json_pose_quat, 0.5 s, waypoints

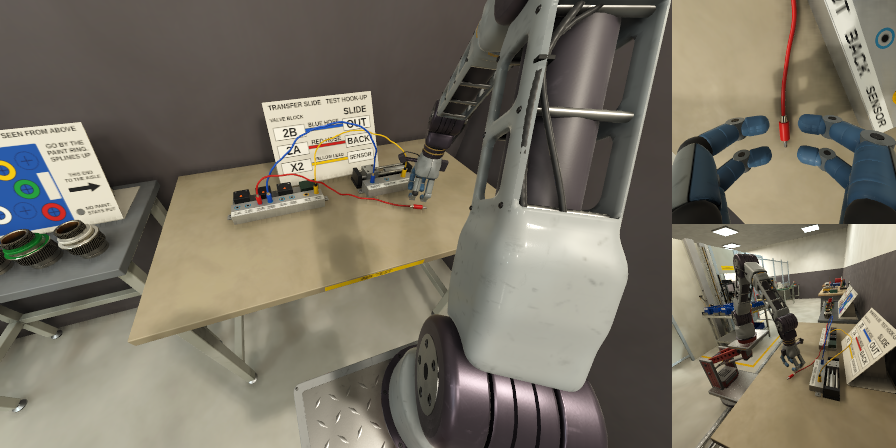R 775 -267 61, 4 5 -100, 88 -48 1, 27, tips 18 -21 131, 18 21 131, -18 21 131, -18 -21 131. Base. Head -17 46. Camera 284 166 532, 67 -21 -72, -30 -95 0
{"arm": {"position": [0.775, -0.267, 0.061], "rotation": [0.013, -0.859, -0.512, -0.028], "gripper": 0.027, "thumb": [0.018, -0.021, 0.131], "index": [0.018, 0.021, 0.131], "middle": [-0.018, 0.021, 0.131], "ring": [-0.018, -0.021, 0.131]}, "base": [0.000, 0.000, 0.000], "head": [-0.302, 0.800]}

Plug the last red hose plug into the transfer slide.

{"arm": {"position": [0.778, -0.261, -0.007], "rotation": [-0.004, -0.852, -0.524, -0.002], "thumb": [0.019, -0.021, 0.131], "index": [0.018, 0.021, 0.130], "middle": [-0.018, 0.020, 0.131]}, "head": [-0.303, 0.799]}
